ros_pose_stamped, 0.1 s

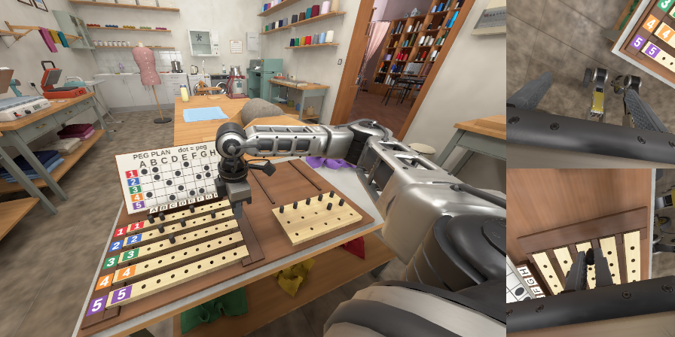R 397 -205 90, 0 0 -100, -97 26 0, 12. L 333 228 183, 0 0 -100, 0 -100 0, 110. Base. Head -36 33. Camera 112 -52 438, 68 -49 -55, -59 -81 0
right_pose: {position: {x: 0.3967, y: -0.2045, z: 0.0898}, orientation: {x: 0.608, y: -0.794, z: -0.001, w: 0.001}}
right_gripper: {position: 0.0122}
left_pose: {position: {x: 0.3330, y: 0.2282, z: 0.1830}, orientation: {x: -1.000, y: 0.000, z: 0.000, w: 0.000}}
left_gripper: {position: 0.1100}
base: {forward: 0.0000, left: 0.0000, turn_left: 0.000}
head: {pan: -0.628, tilt: 0.577}

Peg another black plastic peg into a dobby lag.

right_pose: {position: {x: 0.4178, y: -0.1586, z: 0.0894}, orientation: {x: 0.608, y: -0.794, z: -0.001, w: -0.002}}
right_gripper: {position: 0.0002}
left_pose: {position: {x: 0.3330, y: 0.2283, z: 0.1829}, orientation: {x: -1.000, y: 0.000, z: 0.000, w: 0.000}}
